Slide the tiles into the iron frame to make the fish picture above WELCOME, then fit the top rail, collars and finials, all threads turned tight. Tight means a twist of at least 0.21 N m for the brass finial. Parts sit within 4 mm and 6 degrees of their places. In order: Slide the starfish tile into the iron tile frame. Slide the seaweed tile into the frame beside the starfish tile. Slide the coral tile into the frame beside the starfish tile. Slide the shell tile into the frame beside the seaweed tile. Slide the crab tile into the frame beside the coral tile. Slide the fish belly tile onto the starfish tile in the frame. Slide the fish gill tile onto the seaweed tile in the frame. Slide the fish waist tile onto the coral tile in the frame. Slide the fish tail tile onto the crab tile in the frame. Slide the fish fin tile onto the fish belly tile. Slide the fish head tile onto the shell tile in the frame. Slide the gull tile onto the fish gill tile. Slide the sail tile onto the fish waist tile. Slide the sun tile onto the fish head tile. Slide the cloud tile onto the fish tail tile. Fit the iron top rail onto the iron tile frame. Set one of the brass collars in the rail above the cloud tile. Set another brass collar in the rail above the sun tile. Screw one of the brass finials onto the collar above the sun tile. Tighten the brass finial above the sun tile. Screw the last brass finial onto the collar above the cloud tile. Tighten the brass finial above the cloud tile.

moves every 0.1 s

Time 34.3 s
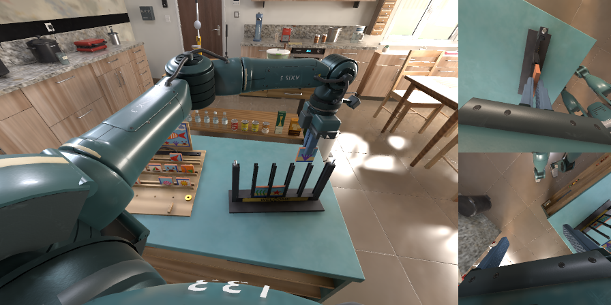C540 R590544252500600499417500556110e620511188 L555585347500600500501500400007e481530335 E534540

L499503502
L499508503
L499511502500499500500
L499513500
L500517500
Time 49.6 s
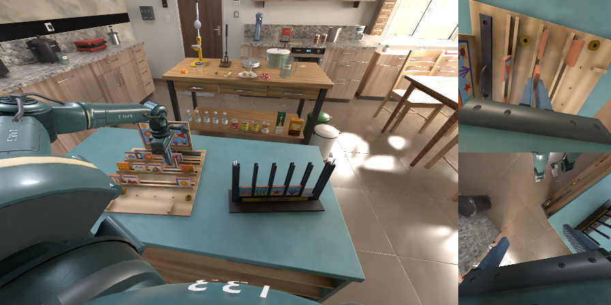C540 R590544252500600499417501556110e620510187 L439623381500600500494500400007e403544320 E534540

L518452495
L534455491499499500500
L547462489
L554469487500499500500
Re500500501 L558475485e522491517
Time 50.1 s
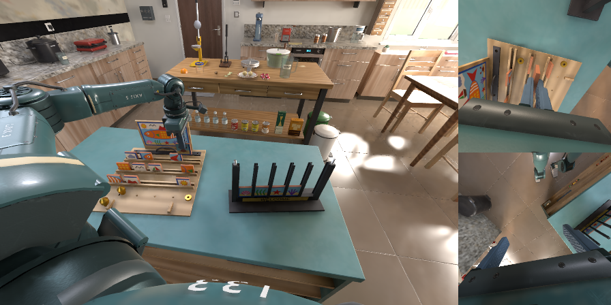C540 R590544252500600499417501556110e620510187 L460602375500600500495500400007e405541322 E534540

L559478485500499500500
L559481485
L560483484500499500500
L560484484500499499500
L561485484
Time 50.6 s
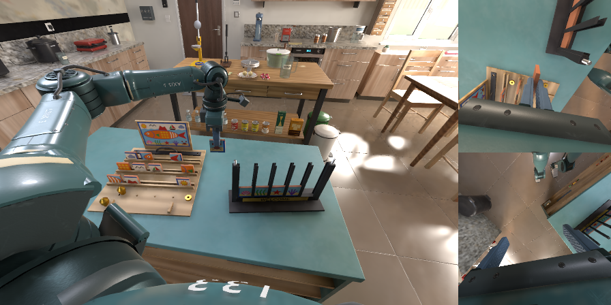C540 R590544252500600499417501556110e620510188 L492592367500600500497500400007e423537333 E534540

L561486485500499499500e546490516
L561487485500499500500e549489513
L561488484500499500500e552491510
L561489484e552493506
L561490484500499499500
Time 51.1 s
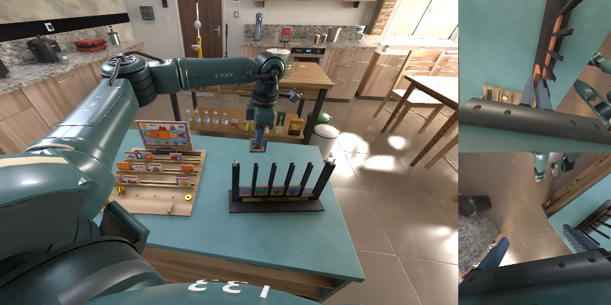C540 R590544252500600499417501556110e620510188 L522586360499600500498500400007e449532339 E534540

L561492484
L561493484500499500500
L561494484500499500500
L561496484
L558499484500499499500
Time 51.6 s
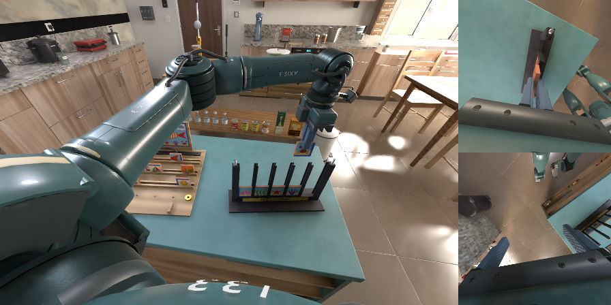C540 R590544252500600499417501556110e620510188 L557583350499600500500500400007e481531335 E534540

L547504487
L532507492
L516506497
hold
hold
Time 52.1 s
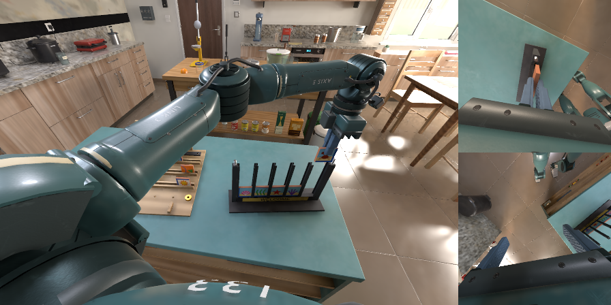C540 R590544252500600499417501556110e620510188 L569585347500600500501500400007e497532327 E534540

hold
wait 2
L500503502500499501500
L500506504501498502500
L501510503
L501512501
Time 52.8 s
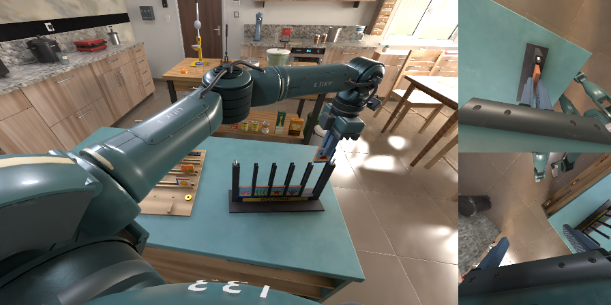C540 R590544252500600499417500556110e620511187 L569587348498600501503501400007e498533326 E534540

L500518501
L499525501
L499531500
L499535500
L500537501
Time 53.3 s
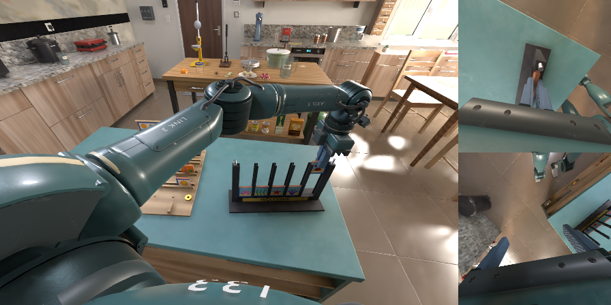C540 R590544252500600499417500556110e620511188 L569601349498600501503501400007e498540327 E534540

L500537501
L500534501
L499529501
L499517501
L499506501
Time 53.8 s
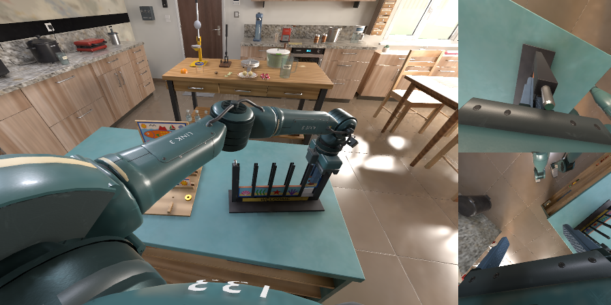C540 R590544252500600499417500556110e620511188 L569617349499600500502500400007e499549325 E534540

hold
hold
L500500501500500501520
hold
L500500499500500500500
